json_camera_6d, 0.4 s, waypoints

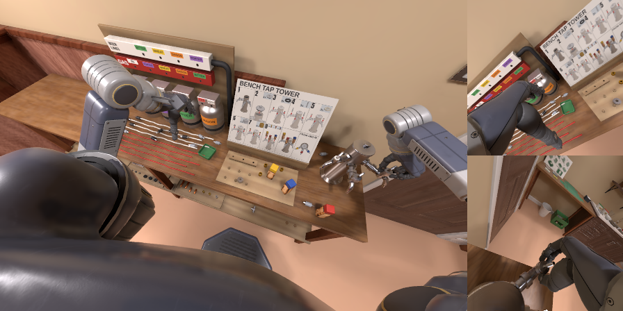R 555 56 560, 0 53 85, 87 42 -26, 21, tips 10 27 124, 24 63 125, 5 63 125, -10 43 56, -22 42 51. L -161 -105 507, 0 54 84, -33 80 -50, 96, tips 15 12 123, 21 -106 124, 4 -106 125, -13 -107 122, -28 -104 102. Base. Camera 1504, 0 -53 -85
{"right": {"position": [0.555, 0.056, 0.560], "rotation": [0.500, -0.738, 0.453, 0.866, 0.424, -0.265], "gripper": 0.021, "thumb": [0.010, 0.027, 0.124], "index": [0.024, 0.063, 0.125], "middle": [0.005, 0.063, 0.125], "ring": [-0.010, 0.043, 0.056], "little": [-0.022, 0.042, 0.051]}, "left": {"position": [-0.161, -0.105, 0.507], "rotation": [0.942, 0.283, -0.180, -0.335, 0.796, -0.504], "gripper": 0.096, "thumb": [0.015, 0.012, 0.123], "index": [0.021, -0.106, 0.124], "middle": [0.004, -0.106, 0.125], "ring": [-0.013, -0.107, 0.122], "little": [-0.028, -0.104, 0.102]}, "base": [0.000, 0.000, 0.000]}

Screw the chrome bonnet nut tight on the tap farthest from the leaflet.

{"right": {"position": [0.557, 0.055, 0.560], "rotation": [0.745, -0.564, 0.355, 0.667, 0.633, -0.394], "gripper": 0.006, "thumb": [0.022, 0.053, 0.116], "index": [0.022, 0.053, 0.121], "middle": [0.005, 0.053, 0.121], "ring": [-0.011, 0.042, 0.056], "little": [-0.022, 0.042, 0.051]}, "left": {"position": [-0.160, -0.105, 0.507], "rotation": [0.942, 0.283, -0.179, -0.335, 0.796, -0.504], "gripper": 0.096, "thumb": [0.015, 0.012, 0.123], "index": [0.021, -0.106, 0.124], "middle": [0.004, -0.106, 0.125], "ring": [-0.013, -0.107, 0.122], "little": [-0.028, -0.104, 0.102]}, "base": [0.000, -0.001, 0.000]}
